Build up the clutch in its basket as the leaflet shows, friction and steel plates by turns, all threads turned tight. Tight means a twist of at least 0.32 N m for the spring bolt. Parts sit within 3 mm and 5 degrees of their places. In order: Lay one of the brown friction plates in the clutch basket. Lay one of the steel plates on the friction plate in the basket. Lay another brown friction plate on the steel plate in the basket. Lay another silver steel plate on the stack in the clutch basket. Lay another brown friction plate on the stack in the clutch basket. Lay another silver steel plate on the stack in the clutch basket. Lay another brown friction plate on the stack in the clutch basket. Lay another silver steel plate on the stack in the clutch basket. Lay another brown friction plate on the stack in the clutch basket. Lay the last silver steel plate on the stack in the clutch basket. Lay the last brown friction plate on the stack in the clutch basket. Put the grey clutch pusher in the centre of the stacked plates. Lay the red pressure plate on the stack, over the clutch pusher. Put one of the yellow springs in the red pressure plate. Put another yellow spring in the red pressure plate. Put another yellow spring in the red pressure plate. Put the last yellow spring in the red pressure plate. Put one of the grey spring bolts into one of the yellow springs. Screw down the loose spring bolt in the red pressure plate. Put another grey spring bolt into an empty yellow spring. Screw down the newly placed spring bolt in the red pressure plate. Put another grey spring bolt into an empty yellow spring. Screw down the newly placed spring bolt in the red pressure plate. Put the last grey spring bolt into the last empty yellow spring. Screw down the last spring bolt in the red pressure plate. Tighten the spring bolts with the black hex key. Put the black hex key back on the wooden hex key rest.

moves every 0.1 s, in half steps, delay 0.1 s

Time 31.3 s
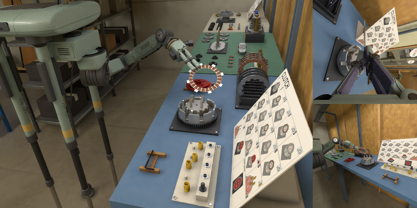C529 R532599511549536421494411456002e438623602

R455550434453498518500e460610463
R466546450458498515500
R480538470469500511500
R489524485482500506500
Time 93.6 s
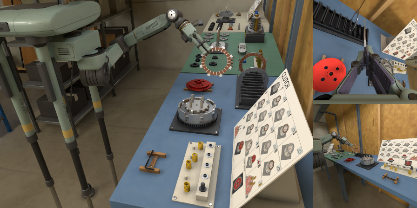C529 R550591545555558439483437425002e438595606

R436524387456500516500
R437528388458500515500
R438532390458500515500
R441538398458498515500
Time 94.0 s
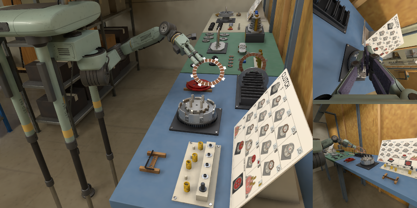C529 R536597518549540423493413451002e433607607

R445544405456498516500
R454548421458500515500
R465546437460500514500
R478536462469500511500
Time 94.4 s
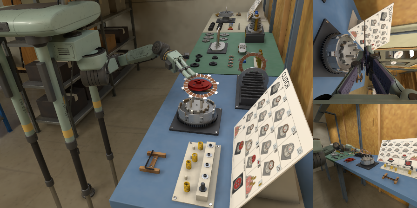C529 R527606503547523415502403475002e427623604

R488524479481498507500
R494512490490500503500
hold
R500502500
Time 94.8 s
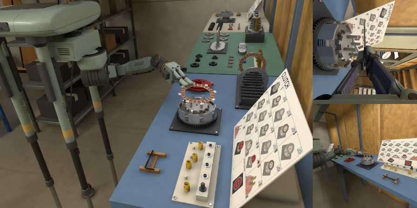C529 R525610498547514413506401488002e425629602

hold
R500502500
R498510501
R498522501
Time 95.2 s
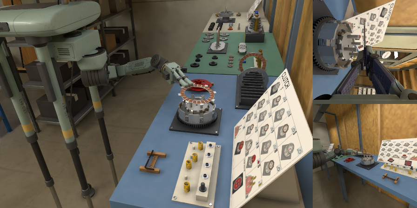C529 R524611499547514413507401488002e425630601

R498536501
R498548501
R501546502
R501536502
